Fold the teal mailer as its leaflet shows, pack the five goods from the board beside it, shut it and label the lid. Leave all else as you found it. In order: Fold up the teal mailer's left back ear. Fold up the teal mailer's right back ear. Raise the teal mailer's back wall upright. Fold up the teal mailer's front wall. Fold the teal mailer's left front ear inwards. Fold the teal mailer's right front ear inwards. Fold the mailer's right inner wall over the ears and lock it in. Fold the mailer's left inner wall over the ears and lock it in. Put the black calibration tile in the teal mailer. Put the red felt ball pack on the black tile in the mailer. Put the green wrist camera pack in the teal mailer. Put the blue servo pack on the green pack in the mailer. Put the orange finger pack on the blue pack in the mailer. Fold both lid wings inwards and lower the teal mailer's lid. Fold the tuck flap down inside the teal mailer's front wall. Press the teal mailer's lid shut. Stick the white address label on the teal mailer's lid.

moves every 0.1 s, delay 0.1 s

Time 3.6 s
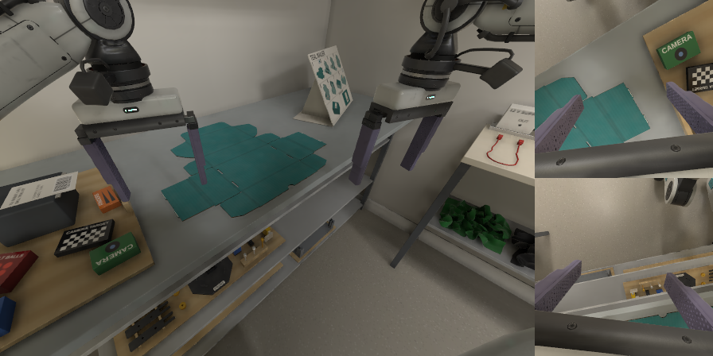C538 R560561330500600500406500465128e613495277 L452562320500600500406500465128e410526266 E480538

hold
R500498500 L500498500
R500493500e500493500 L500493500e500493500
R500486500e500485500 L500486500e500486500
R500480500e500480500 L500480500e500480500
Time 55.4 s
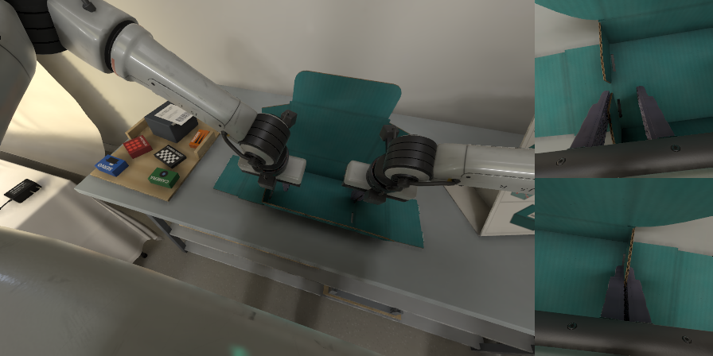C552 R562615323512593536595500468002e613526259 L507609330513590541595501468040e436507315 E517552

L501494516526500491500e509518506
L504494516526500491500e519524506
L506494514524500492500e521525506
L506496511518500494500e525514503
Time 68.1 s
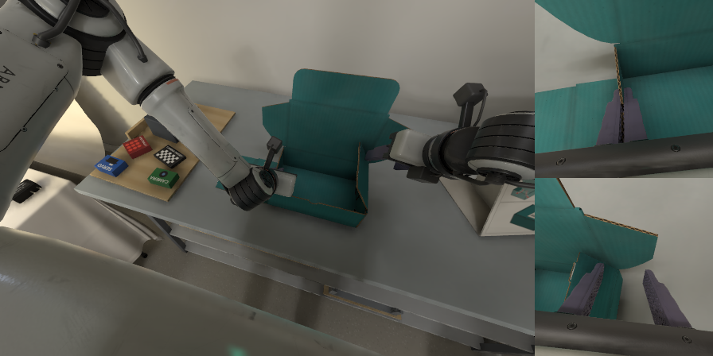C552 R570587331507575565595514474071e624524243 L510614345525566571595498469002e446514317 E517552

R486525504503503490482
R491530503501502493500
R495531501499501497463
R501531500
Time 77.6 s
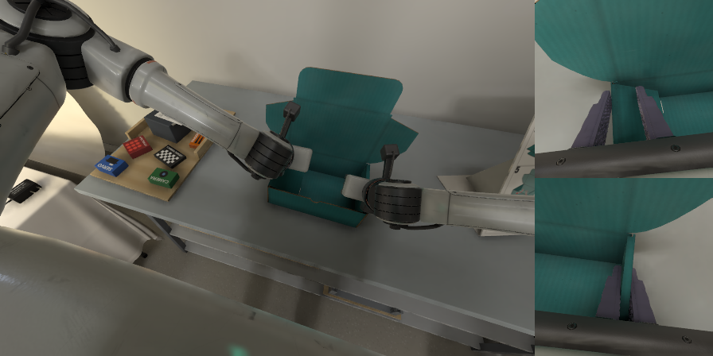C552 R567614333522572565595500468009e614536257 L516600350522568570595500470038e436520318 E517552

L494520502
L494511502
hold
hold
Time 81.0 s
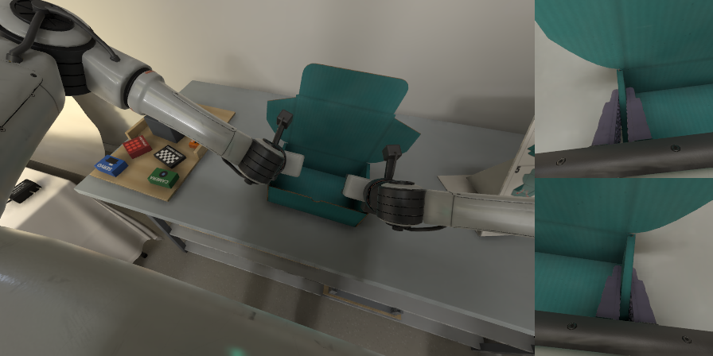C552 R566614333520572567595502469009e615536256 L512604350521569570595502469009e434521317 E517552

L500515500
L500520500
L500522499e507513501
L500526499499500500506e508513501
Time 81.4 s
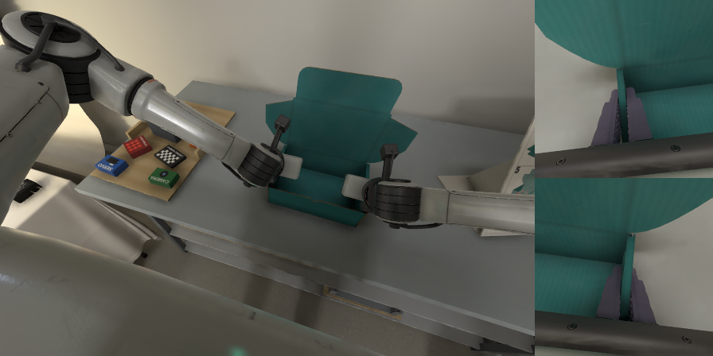C552 R567614333522572565595500468009e614536258 L512608351523569569595500469010e433524318 E517552

L500525500
L500525500
L500520499
L500519500501499500500
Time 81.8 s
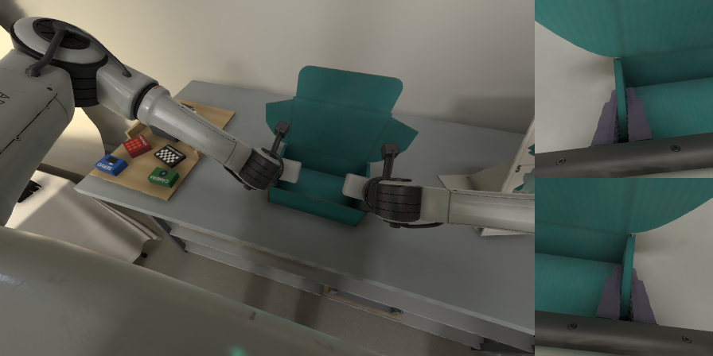C552 R567614333522572565595500468009e614536258 L512613351522571567595500469010e434526318 E517552

L500518501
hold
hold
hold
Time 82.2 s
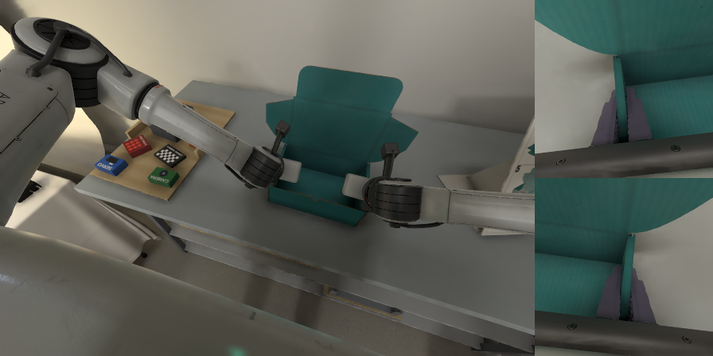C552 R567613333522572565595500468009e614536258 L512613351522572566595500469010e434526318 E517552

R501502502500500500500 L501502502500500500500
hold
R500502501500500500500
hold
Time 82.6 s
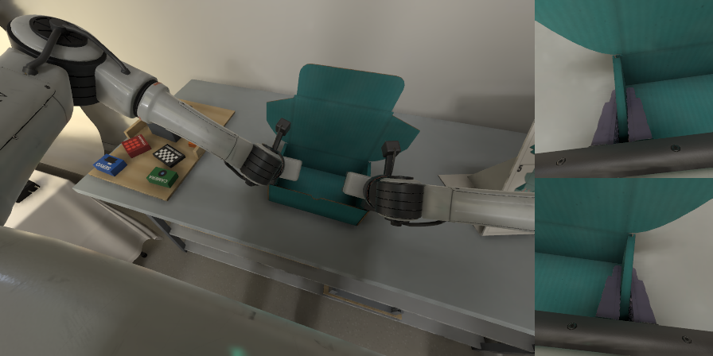C552 R567613333522573565595500468009e614535257 L512613351522573565595500468009e434525317 E517552

hold
hold
R500500500 L500500500500500500500
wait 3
R499500500500500500515 L499500500500500500515
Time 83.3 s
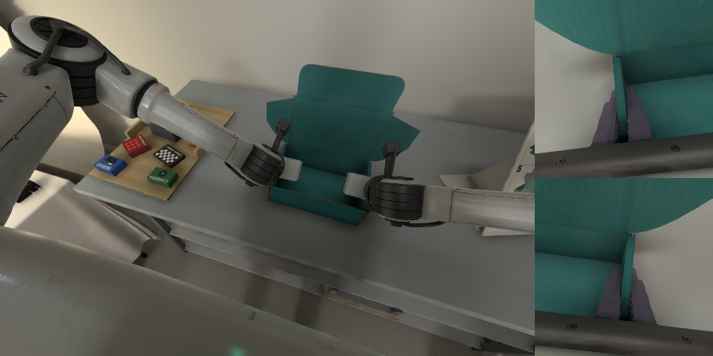C552 R567613333522573565595500468009e614536257 L513613351522573565595499468009e434526317 E517552

hold
hold
R500501500
L500501500
hold
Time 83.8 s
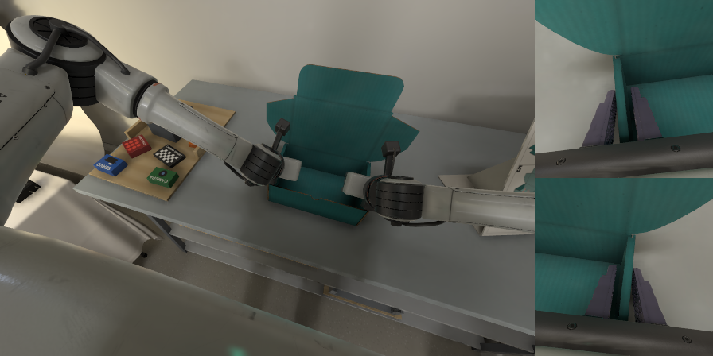C552 R567613333522573565595500468024e614536257 L512613351522573565595500468024e434526317 E517552

hold
R499498499502500499500 L500501499502499500500
R498495496 L498501496
R496484492496500501500 L497490491496500501500
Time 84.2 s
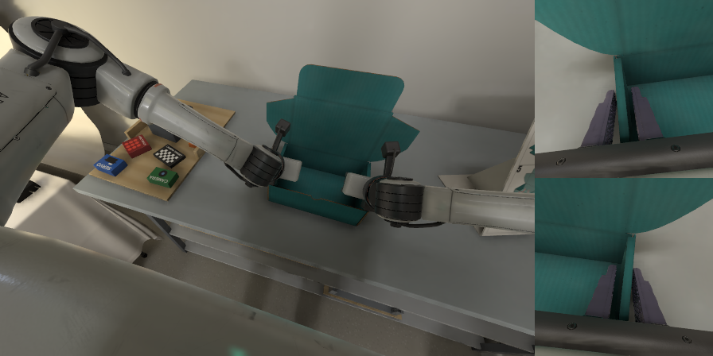C552 R566612332522572566595500468024e614536257 L512613350522572566595500469024e434526318 E517552

R495468489490500503505 L495473489491500503500
R496458486487500505500 L495458488488500504500e489461493
R496456483485500505510 L495454486486501505500
R503461477487499508500e513471479 L485460487487498504500
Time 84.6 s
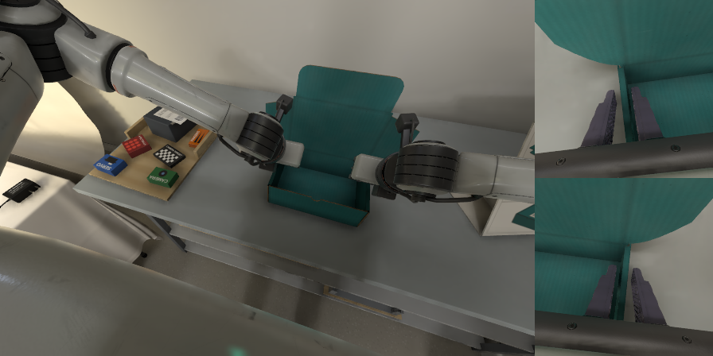C552 R565598327518582554595500468024e616527255 L510600346518581555595500469024e430516316 E517552

R512470469491498512509 L470473490489494503504
R520477463494497514500 L458484492490492503500
R524481461495497515500 L452490495491490502514e463494486
R523483462496497515500 L449494500493487502500e463496485
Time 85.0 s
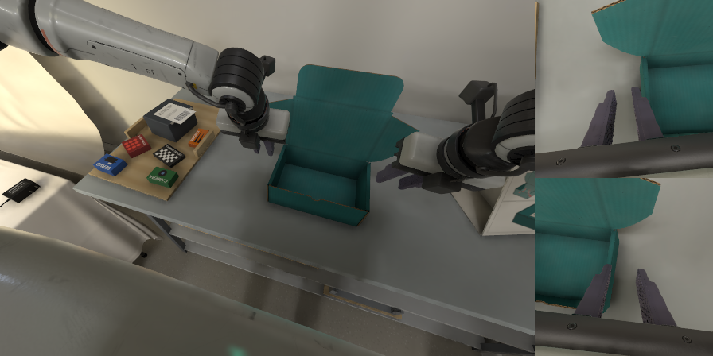C552 R571586313502590544595513471039e625519239 L496589342511590542597499477027e419507311 E517552

R522484464496497514500 L449497505494484501510e468502486
R518488472497497511500 L450499509496481501500e470503486
R512492482498498507500 L450500512498477501510
R506496490498499504500 L450501514499475501500
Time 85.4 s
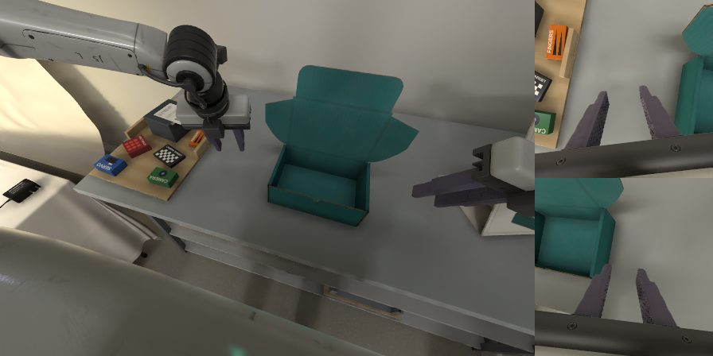C552 R579580299483590540592529474039e633523213 L474588344500593537600499502057e404507305 E517552

L450502516499475500510
L450502517499476500500
L450503517499476501509e485505490
L450503517500475501500e488503491
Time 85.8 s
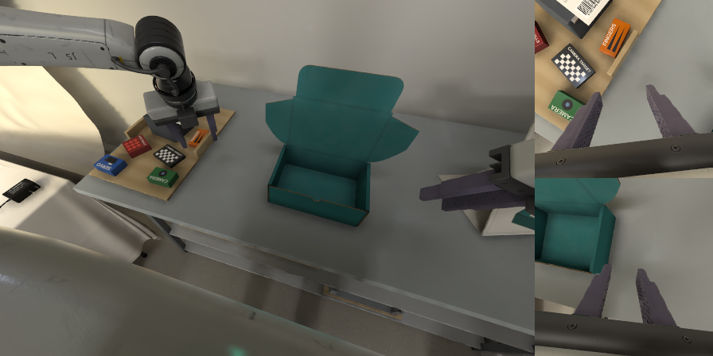C552 R580579298481590539592531474039e634524209 L452588351488594532592499539076e394511299 E517552

L451502518500475500503e490503492
L453502517500476500500
L455502516499478501500
L465502512499483501500
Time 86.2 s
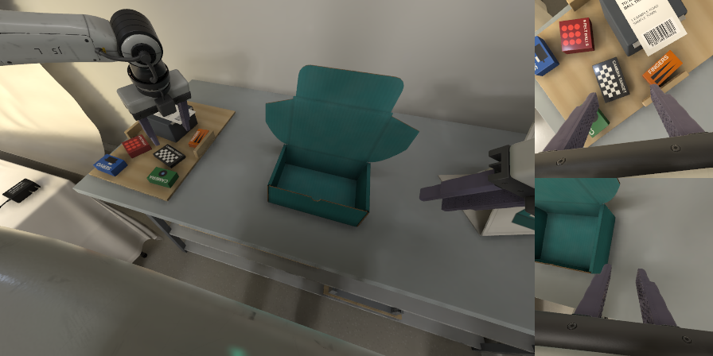C552 R580579298481590538592531474039e634524209 L431590358477594525572499570080e390513295 E517552

L477501508500489500500
L488500504501494500500
hold
hold
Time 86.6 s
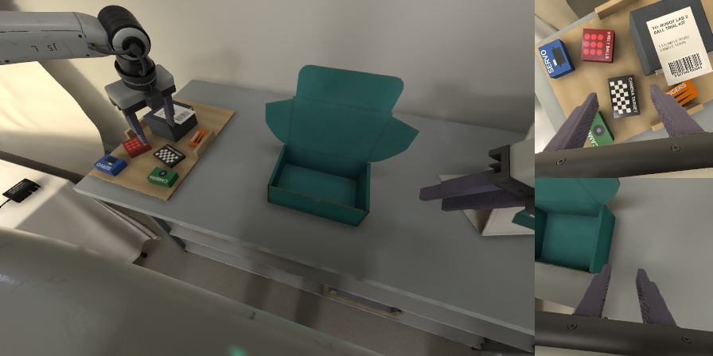C552 R580579298481590539592531474039e634524209 L422590361473594521560500580080e388514295 E517552

hold
hold
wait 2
R501500499 L500499500
hold
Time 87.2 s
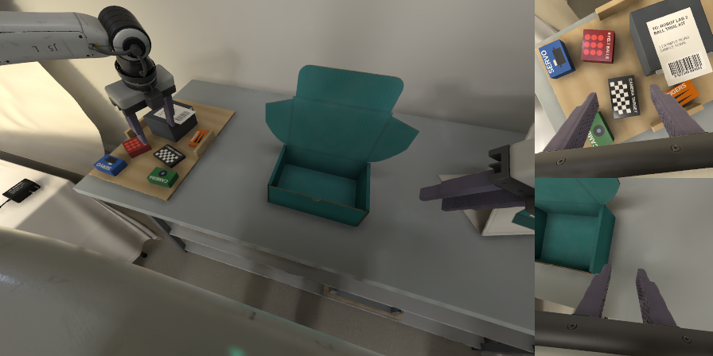C552 R580579298481590538592531474039e634524209 L422590361473594521561500580080e388514295 E517552

hold
hold
L500507500
L500515500
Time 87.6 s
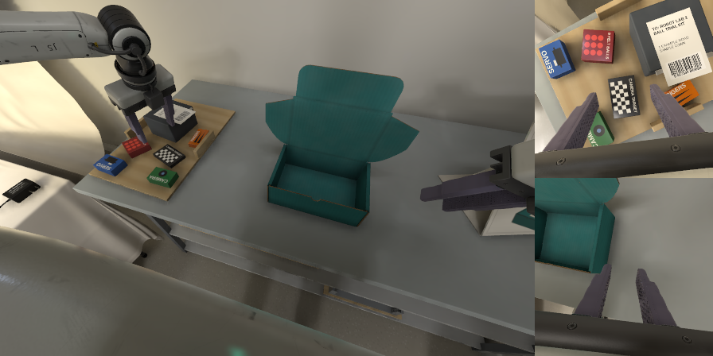C552 R580579298481590539592531474039e634524208 L422590362473594521561500580080e388514295 E517552

L499527500500499500500
L499536500
L499538500e503515506
L500534500500500500500e502516505
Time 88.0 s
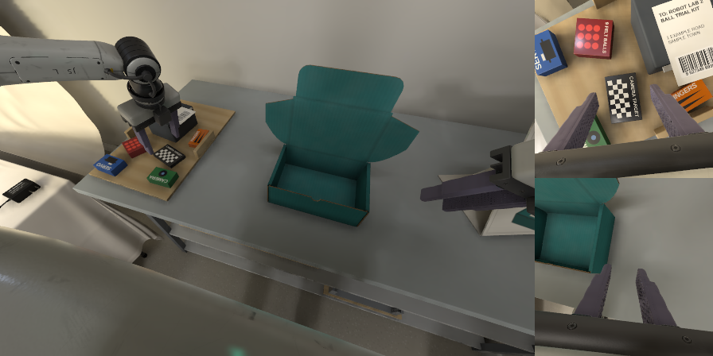C552 R580579298481590538592531474039e634524208 L422603361473594520560500580080e389518296 E517552

L500525500e503509504
L500515500e502503502
L500506500e501501501
Le500500500
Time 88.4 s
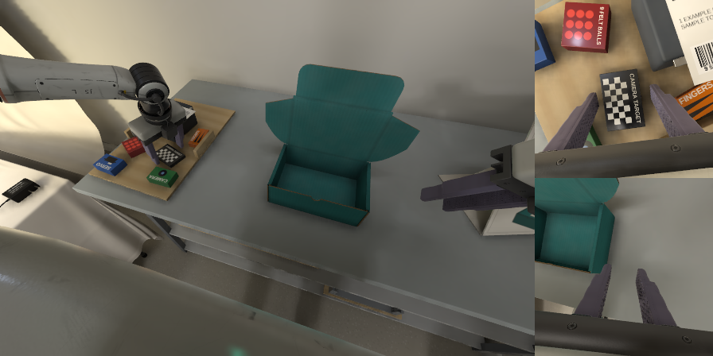C552 R580579297481590538592531474039e634524208 L422612361473594520560500580080e390522298 E517552

hold
L501500500500500500470
hold
hold
